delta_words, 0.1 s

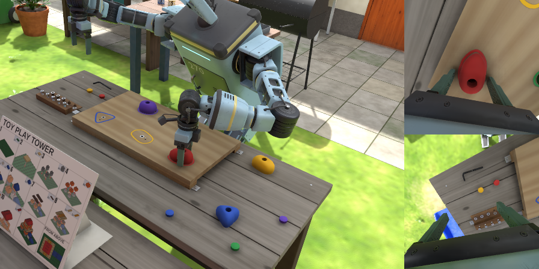R -456 683 1674, 0 100 0, 68 0 -73, 110. L 18 829 1138, 0 100 0, 30 0 95, 73. Base. Camera 1684, 5 54 84, 100 -9 0

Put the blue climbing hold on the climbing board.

R right 0 L up 12 tipaway 0
